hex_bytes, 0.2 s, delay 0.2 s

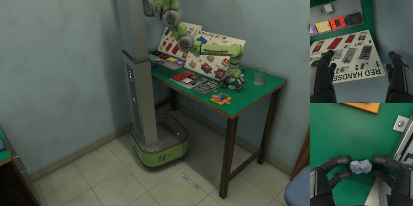R 444 783 1331, 0 100 0, -80 0 60, 50, tips 18 -33 132, 18 33 132, -18 33 132, -18 -33 132. L 62 498 2135, 0 100 0, -42 0 91, 126, tips 18 74 147, 18 -74 147, -18 -74 147, -18 74 147. Base. Camera 1585, -4 54 84, 100 8 0

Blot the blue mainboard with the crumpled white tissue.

800800800800800800B108008008008007F27F880080080080081A7F8800800800800800800000800800800800800800800800800800800800800800800
